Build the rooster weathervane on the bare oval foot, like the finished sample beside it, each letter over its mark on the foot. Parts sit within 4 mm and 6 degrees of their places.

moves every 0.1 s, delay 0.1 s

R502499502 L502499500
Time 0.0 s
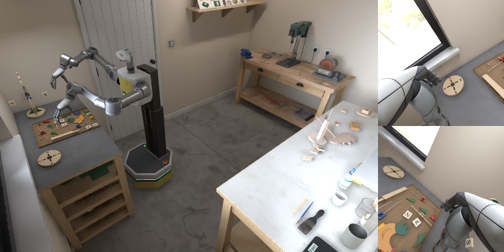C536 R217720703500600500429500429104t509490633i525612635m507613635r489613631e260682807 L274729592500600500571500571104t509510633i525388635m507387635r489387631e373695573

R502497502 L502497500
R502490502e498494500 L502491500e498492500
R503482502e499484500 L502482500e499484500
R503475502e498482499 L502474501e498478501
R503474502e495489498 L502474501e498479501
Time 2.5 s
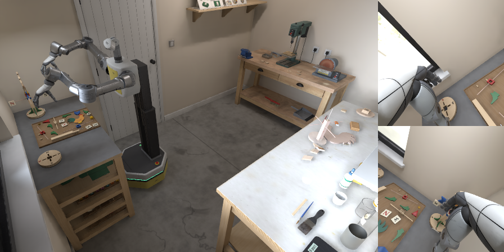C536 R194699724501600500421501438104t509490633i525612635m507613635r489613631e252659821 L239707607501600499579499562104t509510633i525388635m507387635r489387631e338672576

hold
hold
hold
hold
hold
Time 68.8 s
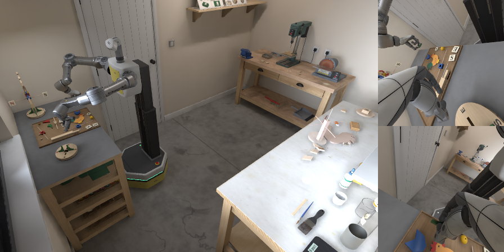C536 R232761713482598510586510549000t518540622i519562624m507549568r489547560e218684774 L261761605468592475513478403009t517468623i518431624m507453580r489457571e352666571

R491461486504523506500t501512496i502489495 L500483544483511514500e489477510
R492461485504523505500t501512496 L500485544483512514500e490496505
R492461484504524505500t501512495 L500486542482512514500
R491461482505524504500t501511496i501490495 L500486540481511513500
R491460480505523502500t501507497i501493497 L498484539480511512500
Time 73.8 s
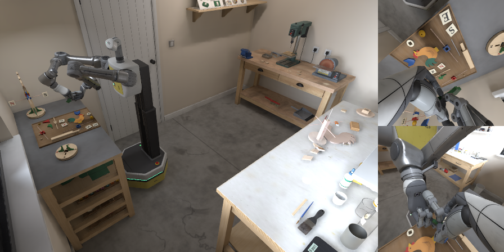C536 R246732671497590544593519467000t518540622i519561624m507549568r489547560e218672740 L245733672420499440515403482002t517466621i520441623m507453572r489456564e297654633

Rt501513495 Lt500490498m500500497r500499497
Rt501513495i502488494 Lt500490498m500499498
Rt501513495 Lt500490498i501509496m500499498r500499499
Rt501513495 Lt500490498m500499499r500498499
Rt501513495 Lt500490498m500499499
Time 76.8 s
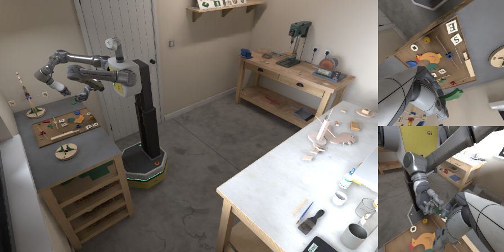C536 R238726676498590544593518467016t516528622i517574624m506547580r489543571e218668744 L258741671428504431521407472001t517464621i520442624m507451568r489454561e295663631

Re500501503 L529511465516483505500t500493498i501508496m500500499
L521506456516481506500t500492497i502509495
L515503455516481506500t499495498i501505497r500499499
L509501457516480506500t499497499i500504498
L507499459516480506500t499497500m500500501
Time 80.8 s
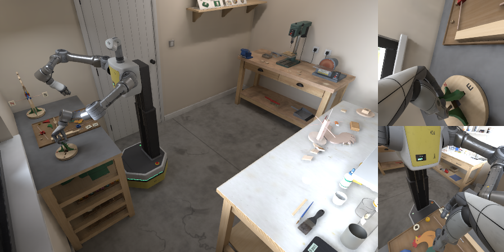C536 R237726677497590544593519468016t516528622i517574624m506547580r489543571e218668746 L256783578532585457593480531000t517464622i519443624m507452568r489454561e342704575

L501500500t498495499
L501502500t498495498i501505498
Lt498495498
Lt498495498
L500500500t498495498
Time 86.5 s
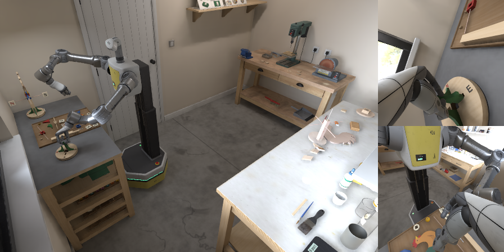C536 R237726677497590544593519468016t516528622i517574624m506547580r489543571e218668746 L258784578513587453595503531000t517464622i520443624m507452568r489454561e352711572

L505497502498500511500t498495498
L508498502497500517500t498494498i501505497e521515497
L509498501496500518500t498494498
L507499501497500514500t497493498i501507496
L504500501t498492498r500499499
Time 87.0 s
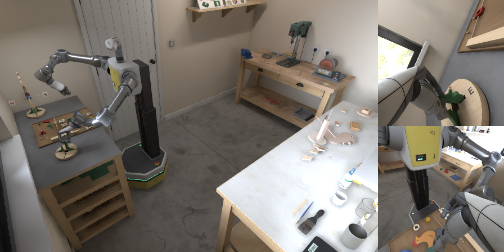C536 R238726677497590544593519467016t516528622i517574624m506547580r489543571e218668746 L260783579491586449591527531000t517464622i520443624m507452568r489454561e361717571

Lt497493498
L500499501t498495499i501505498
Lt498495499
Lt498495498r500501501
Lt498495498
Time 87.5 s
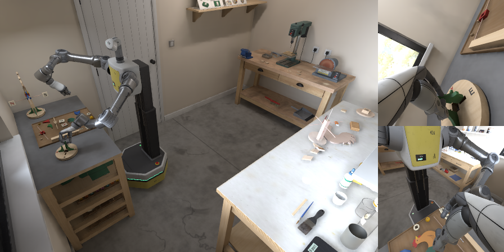C536 R237726677497590544593519468016t516528622i517574624m506547580r489543571e218668746 L260783579490585449591529530000t517464622i520443624m507452568r489453560e362718571

L501500501t498495498
L500502501t498495498
L500503501t498495498
L501503501t498495498
Lt498495499
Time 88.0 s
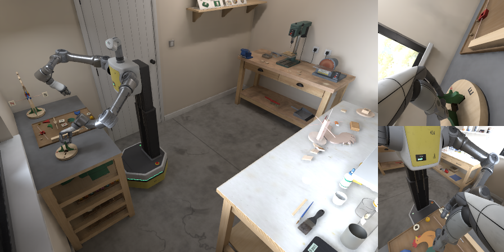C536 R237726677497590544593519468016t516528622i517574624m506547580r489543571e218668746 L260785579490585449591529531000t517464622i520443624m507452568r489454561e361719571

Lt498495499
L502500500t498495499i501505497
Lt498495498
L502501501t498495498
L501502501t498495499
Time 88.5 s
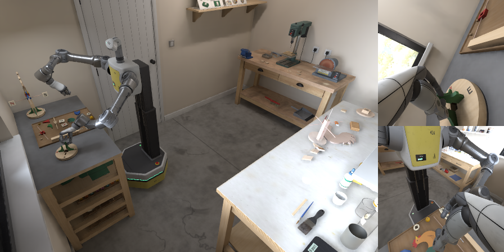C536 R237726677497590544593519468016t516528622i517574624m506547580r489543571e218668746 L260785579490585449591529530000t517464621i520443623m507452568r489454561e362719571

L500502500500500498500t498495499
L498502500501500495500t497494498i501506497
L496500500501500493500t498494498r500499499
L496499500502500493500t498495499i501505498
L498500500501500494500t498495499
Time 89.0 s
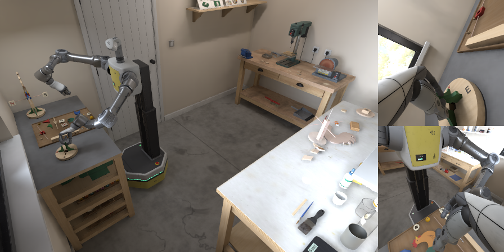C536 R237726677497590544593519468016t516528622i517574624m506547580r489543571e218668746 L259786579496587450593522531000t517464622i520443623m507452568r489453561e358717572

L498500500501500496500t498495499r500500501
Lt498495498
Lt498495498
Lt498495498
Lt498495499
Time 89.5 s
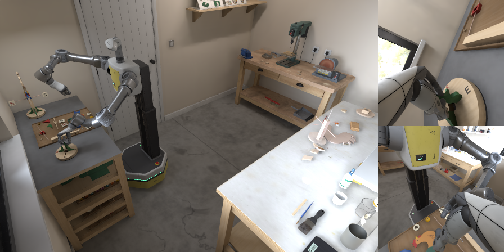C536 R237726677497590544593519468016t516528622i517574624m506547580r489543571e218668746 L258786578501587451594517531000t517464622i520443624m507452568r489453561e357716572

L501500500t498495499
L501503500500500499500t498495499
L501505501501501499500t498495498e496499501
L500506501502501499500t498495498
L500505500501500499500t498495498
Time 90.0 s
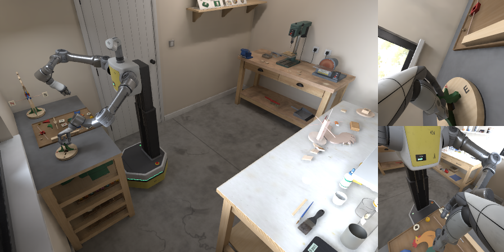C536 R237726677497590544593519468016t516528622i517574624m506547580r489543571e218668746 L258788578501588452594515530000t517464622i520443624m507452568r489453561e356716572

L500503500501500499500t498495499
L501502501t498495499
Lt498495498
L501500501t498495498
Lt498495498
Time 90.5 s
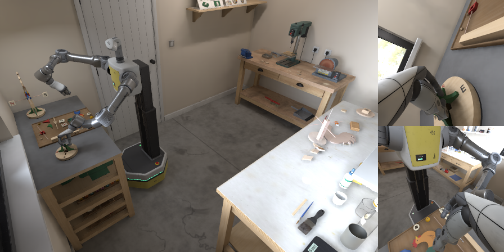C536 R237726677497590544593519468016t516528622i517574624m506547580r489543571e218668746 L258790578502588453594514531000t517464622i520443624m507452568r489453561e356717572

Lt498495499
Lt498495499
Lt498495499
Lt499497499i500502499
Lt500500499i500501500
Lt500501500i500499500
Lt500501500
Lt500501500i500499500
Lt500501500i500499500
Lt499505500i499495500m500500501
Li499492499m500501506r500502505
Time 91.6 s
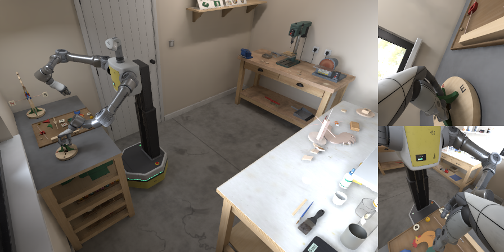C536 R237726677497590544593519468016t516528622i517574624m506547580r489543571e218668746 L258790578502588453594514531007t517468622i519438624m507452569r489453561e356717572

Lt500503500i499492499r500501506
Lt500500501i499495500m499500507r500501506
Lt500498500m499500506r500501505
Lm500500505r500502504
R506498505502502501500t499496500i499504500 L501494503t499503500i499495500
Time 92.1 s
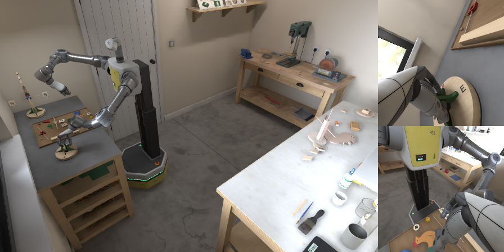C536 R238726677497590544593519467016t516528622i517574624m506547580r489543571e218668746 L258790579502588453594514531010t517468622i518431624m507453579r489456571e356717572

R516497514505506502500t499495500i499505500 L500486507
R525496522508511505500 L500478512500501500500t500499500i500501500m500500501
R530495528512515507500 L500473517500503500500i500503500
R532495529514518508500 L498471524499509501500e496484497
R531496528515519508500 L496472531498516502500e499484496
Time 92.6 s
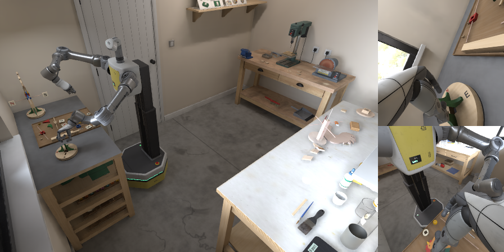C536 R251724690500579561580537452024t515523622i517579624m506547580r489543571e219662753 L257778587497588453596515522010t517468622i518430624m507453580r489457571e355711571

R526496527515520509500 L495475534498521503500e502486496
R520495528515522510500 L495479535498524504500e505489496
R505495522515522510500 L495481534497526505500e507490496
R485496512515522511500 L495483533496527505500
R470498501514522512500 L495485531495528504500
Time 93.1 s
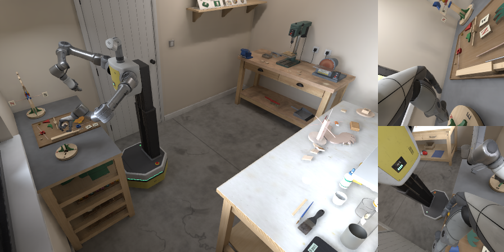C536 R253721701515561578548564440024t515523622i517579624m506547580r489543571e221655760 L253767605469584455595522476010t517468622i518430624m507453580r489457571e358705569

R466501494514522512500 L495486530495528505500
R467502491514522512500e501495485 L494486530494527505500
R469504490513522514500 L495485531494527506500
R470506490512522515500 L494484533494526506500e496493500
R472509491512522515500 L494483535494525506500
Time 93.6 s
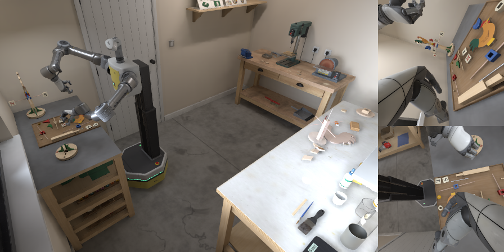C536 R238723696534549580510583445024t515523622i517579624m506547580r489543571e222653754 L249760620444575465573525437010t517468622i518430624m507453580r489457571e359702568

R472511491511522515500 L493484534494521505500
R473513490510522515500 L493486531495517504500
R475514490510523516500 L495489523497511502500
R477515490510523516500 L498494511499505501500
R478516490509523516500
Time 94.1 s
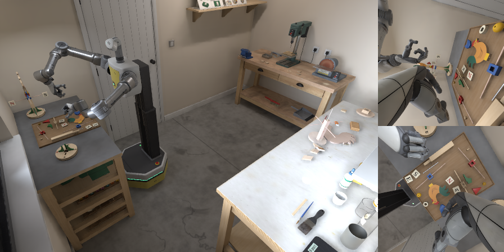C536 R224731691556545569464589471024t515523622i517579624m506547580r489543571e222654746 L245754634433569475553522418010t517468622i518430624m507453580r489457571e353698569

R479517490509522517500e501502479
R480517491508522518500e502500478
R481518491507523518500
R482519491507523518500
R482519491507523518500
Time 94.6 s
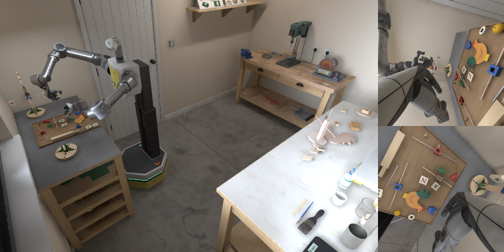C536 R215740685566554552436577502024t515523622i517579624m506547580r489543571e222654737 L245754634432569475553523418010t517468622i518430624m507453580r489457571e354699569

R483519491506522518500
R485520491505522518500
R485521491504522519500
R485521491504522519500
R486521490503522519500e504508476 L501499501
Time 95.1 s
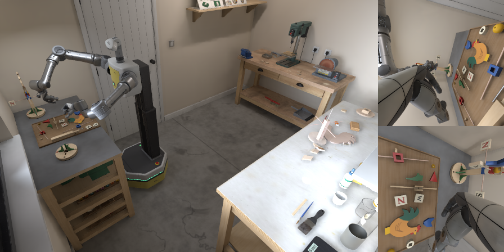C536 R205752679563571531423551538024t515523622i517579624m506547580r489543571e223658728 L245754634432569475553523418010t517468622i518430624m507453580r489457571e354699569

R486522490503522520500
R486522490502522520500
R485523490502522520500
R485524490501521520500
R485526489501521520500
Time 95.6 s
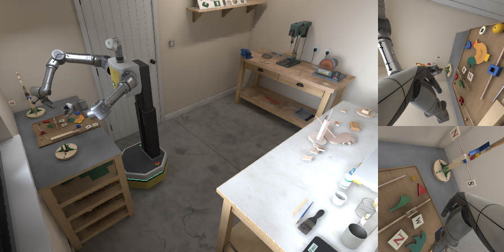C536 R196765673543589513432523570024t515523622i517579624m506547580r489543571e225664717 L245754634432569475553523418010t517468622i518430624m507453580r489457571e354699569

R484527488500520520500
R483528487499520520500
R482530486499519519500e510534470
R481532485499518518500e513541468
R482531485498516517500e513544470
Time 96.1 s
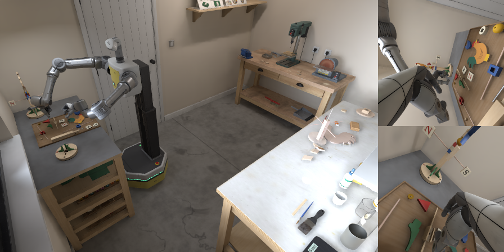C536 R185781665514599503457504590024t515523622i517579624m506547580r489543571e229679703 L245754634432569475553523418010t517468622i518430624m507453580r489457571e354699569

R484528487498512514500
R489519492499508509500
R495509498
hold
hold
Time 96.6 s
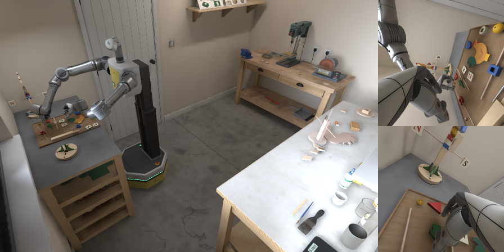C536 R179790661500600500469500595024t515523622i517579624m506547580r489543571e233691697 L245754634432569475553523418010t517468622i518430624m507453580r489457571e354699569

hold
hold
hold
L500500501
hold
hold
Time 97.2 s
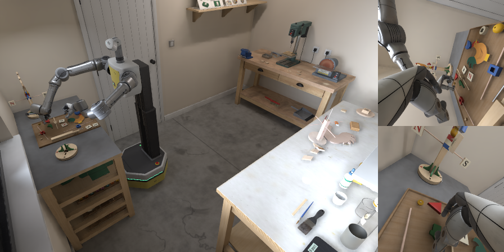C536 R179790661500600500469500595024t515523622i517579624m506547580r489543571e233691697 L245754634432569475553523418010t517468622i518430624m507453580r489457571e354699569

hold
Re500509501
R501499501e496515510
Re493522515
Re494524515 L500499502
Re496525514
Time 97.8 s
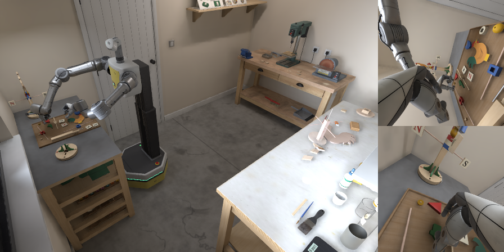C536 R179790661500600500469500595024t515523622i517579624m506547580r489543571e229696703 L245754634432569475553523418010t517468622i518430624m507453580r489457571e353699569

Re498527513
Re500529511
R502500501e503530510
Re505530507
Re507529504
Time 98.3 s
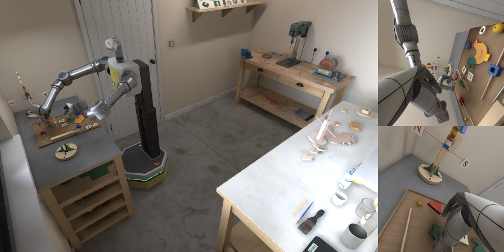C536 R179790661500600500469500595024t515523622i517579624m506547580r489543571e228710710 L245754634432569475553523418010t517468622i518430624m507453580r489457571e353699569

hold
hold
R502499500
hold
hold
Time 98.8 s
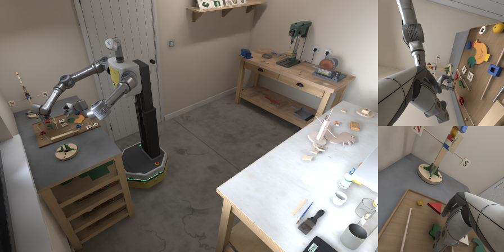C536 R179790661500600500469500595024t515523622i517579624m506547580r489543571e229714711 L245754634432569475553523418010t517468622i518430624m507453580r489457571e353699569

R503508501
R503517501499500501500
R503520502
R501516502
R502512501500500500500
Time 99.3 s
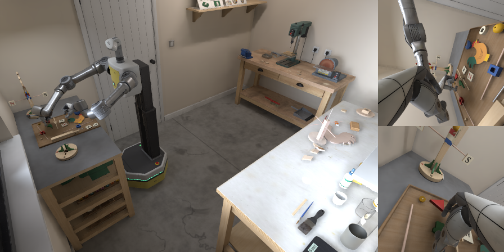C536 R179797661500600500469500595024t515523622i517579624m506547580r489543571e231718709 L245754634432570475553523418010t517468622i518430624m507453580r489457571e353699569

R502509501
R501505502
R502503501
R501501501
L501499501
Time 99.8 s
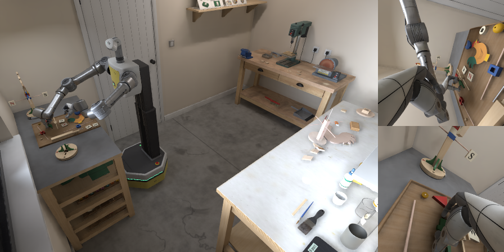C536 R179801661500600500469500595024t515523622i517579624m506547580r489543571e233720707 L245754634432569475553523418010t517468622i518430624m507453580r489457571e353699569

hold
R502498502
Rt501503500i501496500
Rt501505500i501495500
Ri501495500
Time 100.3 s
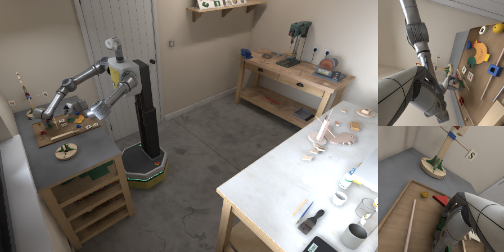C536 R179801661500600500469500595021t515525622i517576624m506547580r489543571e233720708 L245754634432569475553523418010t517468622i518430624m507453580r489457571e353699569

Rt500504500i500495500
Rt500504500i500495500
Rt500501500i500498500
Rt500503499i501496498m500500499
Rt500508498i501491496m500500496r500500497
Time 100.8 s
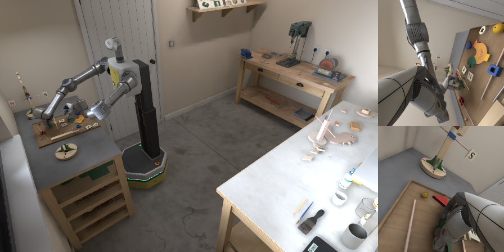C536 R179801661500600500469500595015t516529622i518572624m506547580r489543571e233720708 L245754634432569475553523418010t517468622i518430624m507453580r489457571e353699569

Rt501511497i502488495
Rt501511497i502490496m500500497r500500497
R501498501t501512497i502489496m500500497r500500497
R501495502t501512497m500500497r500500497
R502489502t500511497m500500497r500500497
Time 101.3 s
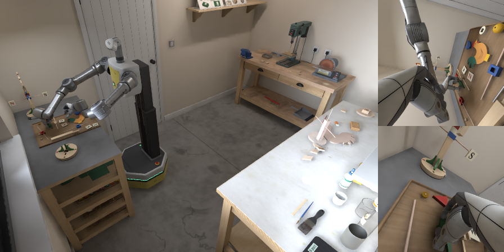C536 R179801661500600500469500595013t516530622i518571623m506547575r489543567e233720708 L245754634432569475553523418010t517468622i518430624m507453580r489457571e353699569

R502483502t501511497m500500497r500501497
R502479501t501511497m500500497r500501497
R501475502t501511497m501500497r500501497
R502479501t501511497m501500497r500501498
R501488501t501511497m500501498
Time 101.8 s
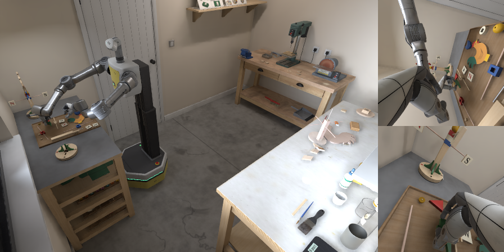C536 R179790661499600500469500595013t516530622i518571623m507547569r489545561e228715712 L245754634432569475553523418010t517468622i518430624m507453580r489457571e353699569

Rt501511497m500501498r500502499
Rt501511497
Rt501512497
Rt501512497
R502499502t501511497
